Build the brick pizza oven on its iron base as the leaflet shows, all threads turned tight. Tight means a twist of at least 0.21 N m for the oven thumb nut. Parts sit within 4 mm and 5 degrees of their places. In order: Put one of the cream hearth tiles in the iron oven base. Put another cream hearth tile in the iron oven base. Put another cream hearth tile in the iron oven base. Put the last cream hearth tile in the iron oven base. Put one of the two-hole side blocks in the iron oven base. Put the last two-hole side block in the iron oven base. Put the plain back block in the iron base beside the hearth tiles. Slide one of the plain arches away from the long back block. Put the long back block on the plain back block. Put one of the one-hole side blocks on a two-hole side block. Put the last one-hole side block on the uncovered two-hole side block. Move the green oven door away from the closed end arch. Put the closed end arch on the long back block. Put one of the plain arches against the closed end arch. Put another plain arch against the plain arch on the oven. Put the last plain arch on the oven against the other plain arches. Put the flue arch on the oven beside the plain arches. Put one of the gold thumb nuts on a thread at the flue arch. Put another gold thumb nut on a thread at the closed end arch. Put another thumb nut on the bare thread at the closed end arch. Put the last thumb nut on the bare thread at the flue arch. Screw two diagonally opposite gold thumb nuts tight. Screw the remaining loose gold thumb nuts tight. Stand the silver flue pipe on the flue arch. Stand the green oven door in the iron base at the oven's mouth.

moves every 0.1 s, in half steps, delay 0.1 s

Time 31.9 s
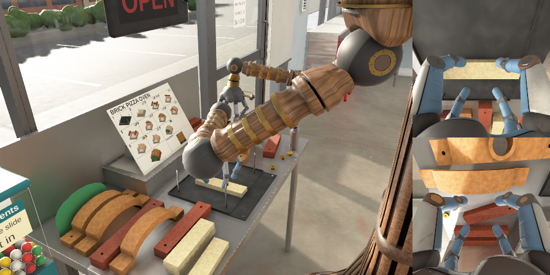C525 R525662648491599505404493474092t500444679i556500679m500556679r444500679e631606616 L507677531497600496597504525090t500555679i557500679m500446679r446500679e494600431

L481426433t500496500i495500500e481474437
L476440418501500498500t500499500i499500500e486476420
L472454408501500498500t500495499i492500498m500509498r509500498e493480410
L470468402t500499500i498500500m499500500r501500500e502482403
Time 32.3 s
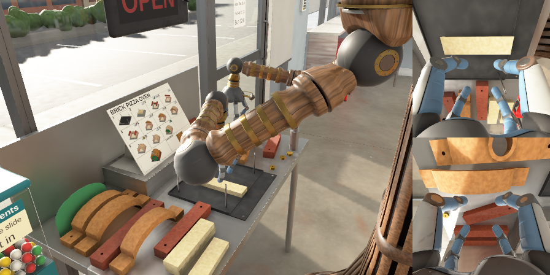C525 R525662647491599505404493474092t500444679i556500679m500556679r444500679e631606616 L502663515497600498597504525082t500552679i553500678m500450679r449500678e492595412

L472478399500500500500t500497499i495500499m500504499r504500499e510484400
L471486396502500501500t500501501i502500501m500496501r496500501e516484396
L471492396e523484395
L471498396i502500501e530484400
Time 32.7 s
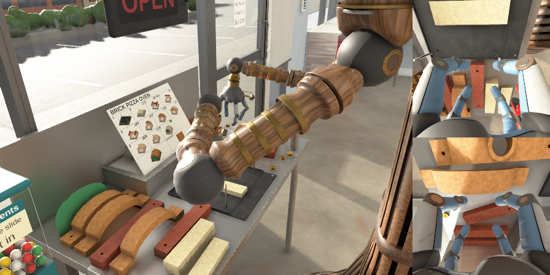C525 R525662647491599505404493474092t500444679i556500679m500556679r444500679e631606616 L496660495496600500597504525080t500550679i550500678m500451678r451500678e494593394

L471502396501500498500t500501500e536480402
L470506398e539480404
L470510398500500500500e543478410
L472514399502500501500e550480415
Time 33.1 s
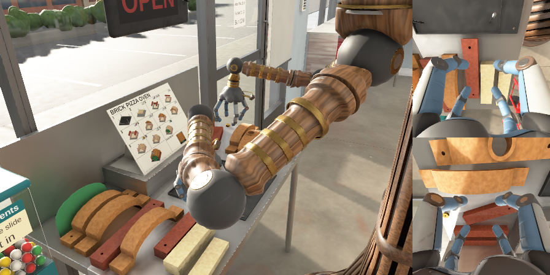C525 R525662647491599505404493474092t500444679i556500679m500556679r444500679e631606616 L489661473497600501597503525083t500552679i552500679m500449679r449500679e503589371

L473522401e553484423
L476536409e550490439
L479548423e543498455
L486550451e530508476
